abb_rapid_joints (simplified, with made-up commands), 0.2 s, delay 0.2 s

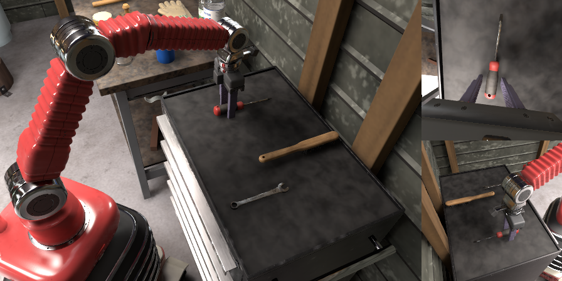R joints 33 28 83 0 69 14, 532 -336 14, 0 0 -100, -73 -69 0, 53. Camera -273 -611 806, 61 26 -75, 38 -92 0
MoveAbsJ [33.2,27.9,82.7,-0.2,69.4,13.5], v10, fine, tool0;
g_MoveTo 53.3;

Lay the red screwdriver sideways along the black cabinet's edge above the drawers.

MoveAbsJ [33.2,27.9,82.8,-0.2,69.3,13.5], v10, fine, tool0;
g_MoveTo 0.0;
